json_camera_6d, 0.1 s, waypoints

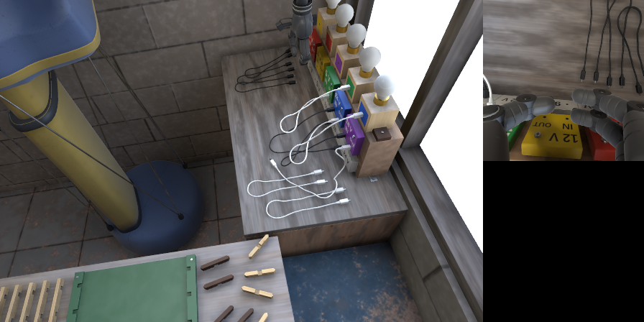R 211 -373 1152, 11 58 80, -14 -79 59, 20, tips 0 -22 158, 15 20 160, -15 20 160. Camera 1683, -10 -58 -81
{"arm": {"position": [0.211, -0.373, 1.152], "rotation": [-0.984, 0.178, 0.005, -0.141, -0.792, 0.594], "gripper": 0.020, "thumb": [0.000, -0.022, 0.158], "index": [0.015, 0.020, 0.160], "middle": [-0.015, 0.020, 0.160]}}

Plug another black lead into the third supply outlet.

{"arm": {"position": [0.212, -0.365, 1.211], "rotation": [-0.983, 0.181, -0.007, -0.151, -0.794, 0.589], "gripper": 0.020, "thumb": [0.000, -0.022, 0.159], "index": [0.015, 0.020, 0.160], "middle": [-0.015, 0.020, 0.160]}}
